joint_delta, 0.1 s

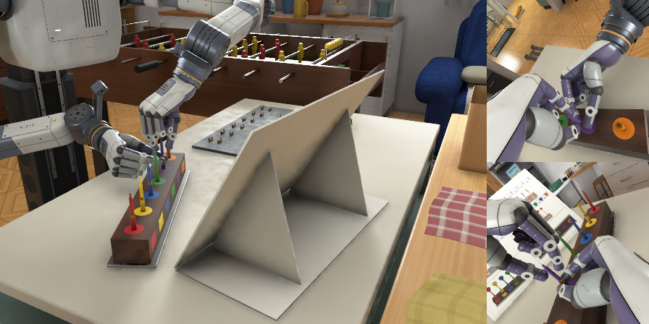R joints -13 17 -42 122 -60 -51 145, 451 -54 73, 77 58 -27, 60 -80 0, 0, tips 15 37 125, 16 55 125, 6 45 64, -10 42 57, -22 41 53. L joints 82 22 -95 92 110 -56 -50, 459 -51 108, 0 1 -100, 36 93 1, 4, tips 15 -33 125, 16 -61 126, 6 -44 74, -10 -40 66, -22 -39 60. Torso joints 657. Base. Camera 1149 -628 448, -58 71 -40, 77 63 0

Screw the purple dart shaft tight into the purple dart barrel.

R501500500506505496493500t500508498i501493497m500500500r500499500l500500500 L563533420594382649798499t499501500i500499500m500500500r500500499l500500500 T496
